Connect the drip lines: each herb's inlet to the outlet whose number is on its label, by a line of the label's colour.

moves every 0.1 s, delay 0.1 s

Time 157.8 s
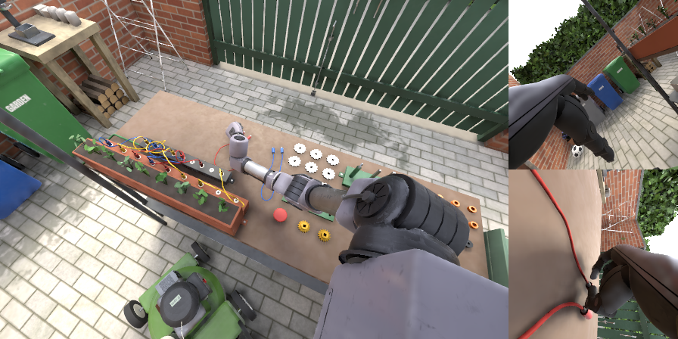C560 R482692410538574555428486568002t516534608i522559609m505543574r489540566l473538559e537642312 L407660191450583524566554448096t515512623i526395624m505394625r484394622l460398603e515639125 E437560

Ri500497501m500500501r500500501
R500501500t500503500i500495500
R501501500499500501500t500503500i500495500
Rt500501500i500495500
Rt500503498i500497498m500500499r500500499l500500499
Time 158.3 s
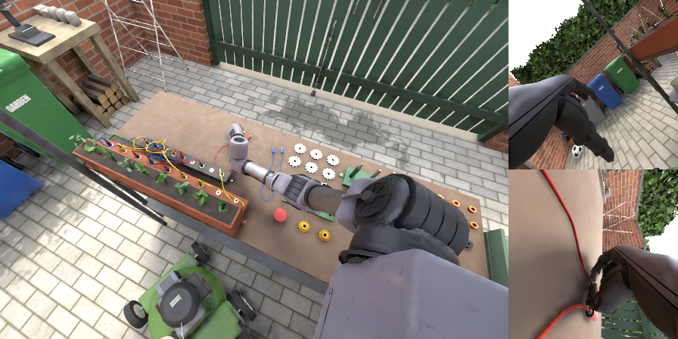C560 R482694410538574555428486568000t516538609i521554610m505544574r489540566l473538560e537642312 L407660192450583524566554448096t515512623i526395624m505394625r484394622l460398603e515639125 E437560

R501501499500500499500t501508496i500493496m500500497r500500497l500500497
R501493498t501512494i499490493
R499482496499500500500t502511495i499490494m500500497r500500497l500500497
R495468491495500503500t502509496i499491495m500500497r500500497
R489458484489500506500t502505498i499494497m500500497r500500497l500500498
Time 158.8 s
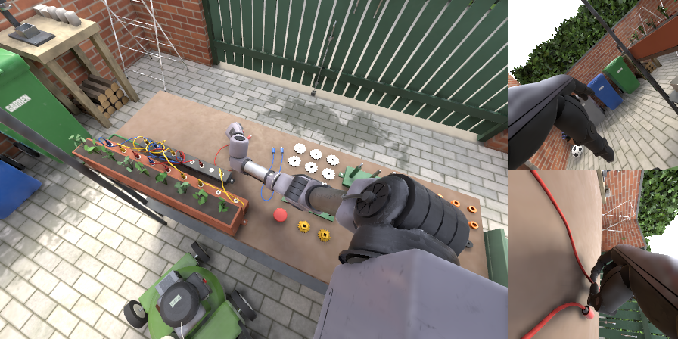C560 R482692410538575555428487568000t514539608i521554610m505544572r489540563l473538557e538642311 L407660191450583524566554448096t515512623i526395624m505394625r484394622l460398603e515639125 E437560

R484457475481500510500m500500497r500500497l500500498
R480459467474499513500t502506497i499494496m500500497r500501497l500500498
R479466464472499514500t502507497i499492495m500500497r500501497l500501498
R479470463470499515500m500500497l500501498
R480476464470499515500t503508496r500501499
